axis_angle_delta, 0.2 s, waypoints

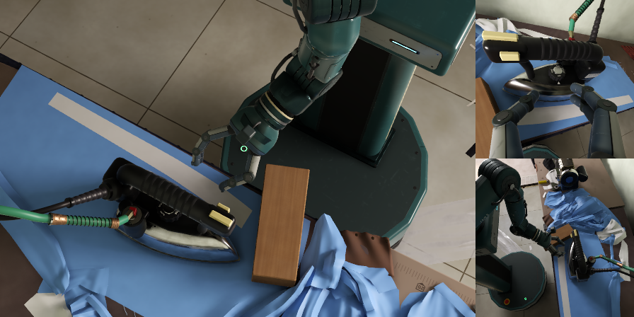R 419 -71 891, 76 -35 -55, -21 -93 30, 44, tips 0 -30 122, 10 29 123, -10 29 123. Camera 860 205 2045, -38 -20 -90, -49 87 2

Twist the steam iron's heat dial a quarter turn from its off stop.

position: 1.0 -0.6 -1.5; rotation: 0.37 -0.81 -0.45 10.1; gripper: 4.4; thumb: 0.0 0.0 0.0; index: 0.0 0.0 0.0; middle: 0.0 0.0 0.0
